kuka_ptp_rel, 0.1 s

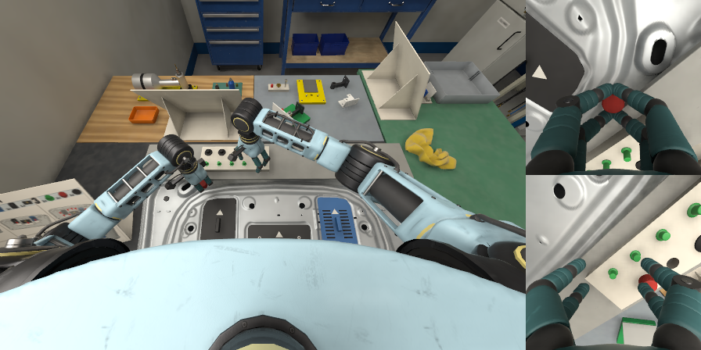R joints 53 3 -70 76 50 -96 15, 446 40 72, -2 -1 -100, 65 76 -2, 67, tips 19 -42 131, 19 42 131, -19 42 131, -19 -41 131. L joints 9 43 -33 115 -139 95 85, 373 229 24, 0 -1 -100, 71 70 0, 0, tips 19 5 130, 19 -7 130, -19 -6 130, -19 6 130. Torso joints 916. Base. Head 0 64. Camera 115 2 634, 43 0 -90, 0 -100 0

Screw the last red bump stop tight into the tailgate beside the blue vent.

R: PTP_REL {A1 1.86, A2 -2.67, A3 0.08, A4 -5.98, A5 0.49, A6 1.58, A7 -4.74}
R: GRIP(67.6)
L: PTP_REL {A1 -0.37, A2 -0.37, A3 0.54, A4 0.17, A5 -0.35, A6 0.34, A7 9.75}
L: GRIP(0.4)
